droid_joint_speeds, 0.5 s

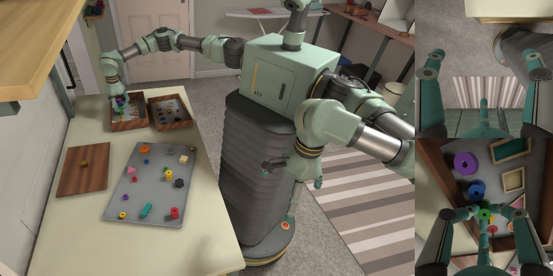R joints 78 80 -93 70 -113 90 37, 396 -651 49, 1 0 -100, -27 96 0, 21, tips 0 -18 146, 16 9 146, -17 9 146. L joints 101 60 -82 129 -118 125 -63, 364 268 240, 0 0 -100, 0 -100 0, 142, tips 0 82 147, 71 -41 147, -71 -41 147. Torso joints 391. Base. Camera 802 388 764, -53 -53 -66, -72 69 3

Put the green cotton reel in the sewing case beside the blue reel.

[0.00, 0.00, 0.00, 0.00, 0.00, 0.00, 0.00, 0.95, 0.000, -0.013, 0.007, 0.015, 0.009, 0.009, -0.015, 0.010, 0.010, 0.00, 0.00, 0.00, 0.00, 0.00, 0.00, 0.00, 0.00, 0.000, 0.000, 0.000, 0.000, 0.000, 0.000, 0.000, 0.000, 0.000, 0.000, 0.000, 0.000, 0.000]
